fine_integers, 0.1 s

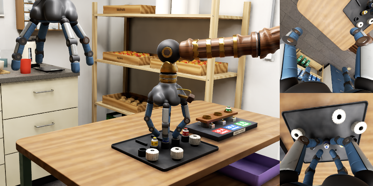R 612 -70 911, -1 -1 -100, 74 67 -1, 42, tips 0 -31 179, 31 0 179, 0 30 179, -30 0 179. L 684 306 1169, 0 0 -100, 0 -100 0, 195, tips 0 110 179, 110 0 179, 0 -110 179, -110 0 179. Base. Camera -168 723 1283, 74 -64 -21, -64 -76 3
61244,-6977,91105,-12766,-28635,143,4164,0,-3098,17863,3085,-30,17906,-36,3025,17918,-3022,-10,17913,68370,30646,116930,31403,19,-22,19540,0,10974,17883,10981,-1,17880,0,-10977,17882,-10985,1,17878,0,0,0

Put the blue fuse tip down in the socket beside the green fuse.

61234,-7008,90313,-12776,-28650,113,3236,0,-2735,17869,2525,-31,17909,-36,2417,17923,-2416,-10,17915,68358,30638,116940,31413,19,-35,19540,0,10974,17883,10981,-1,17880,0,-10977,17882,-10985,1,17878,9,1,2
